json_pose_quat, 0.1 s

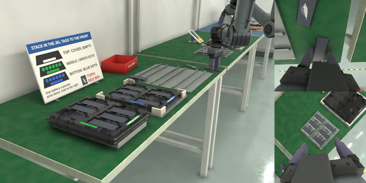R 427 -458 228, 41 -23 -88, -46 -89 2, 94. L 315 -96 6, 0 0 -100, -7 -100 0, 50. Base. Camera -413 1477 481, 60 -71 -36, -76 -65 1
{"right": {"position": [0.427, -0.458, 0.228], "rotation": [0.066, 0.942, -0.229, 0.235], "gripper": 0.094}, "left": {"position": [0.315, -0.096, 0.006], "rotation": [0.002, -0.999, 0.035, 0.002], "gripper": 0.050}, "base": [0.000, 0.000, 0.000]}

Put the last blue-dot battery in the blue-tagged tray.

{"right": {"position": [0.428, -0.459, 0.228]}, "left": {"position": [0.315, -0.096, 0.004], "rotation": [0.001, -0.999, 0.035, 0.001]}}
